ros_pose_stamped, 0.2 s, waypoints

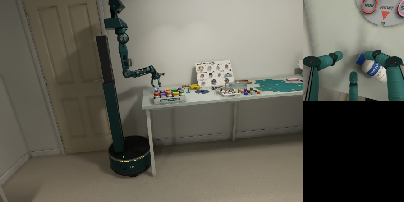R 410 122 917, 14 19 -97, -56 -79 -23, 54, tips 0 -35 153, 30 18 153, -31 18 153. Base. Camera 73 -1851 1396, 12 94 -31, 98 -15 -9
pose: {position: {x: 0.4101, y: 0.1220, z: 0.9170}, orientation: {x: -0.946, y: 0.302, z: -0.037, w: 0.110}}
gripper: {position: 0.0538}
thumb: {thumb_x: 0.0000, thumb_y: -0.0351, thumb_z: 0.1529}
index: {index_x: 0.0304, index_y: 0.0175, index_z: 0.1526}
middle: {middle_x: -0.0307, middle_y: 0.0177, middle_z: 0.1526}
base: {forward: 0.0000, left: 0.0000, turn_left: 0.000}

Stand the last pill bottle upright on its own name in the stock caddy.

pose: {position: {x: 0.4106, y: 0.1212, z: 0.9006}, orientation: {x: -0.946, y: 0.303, z: -0.038, w: 0.110}}
thumb: {thumb_x: 0.0000, thumb_y: -0.0349, thumb_z: 0.1528}
index: {index_x: 0.0302, index_y: 0.0173, index_z: 0.1526}
middle: {middle_x: -0.0302, middle_y: 0.0171, middle_z: 0.1525}
base: {forward: -0.0002, left: 0.0000, turn_left: 0.000}
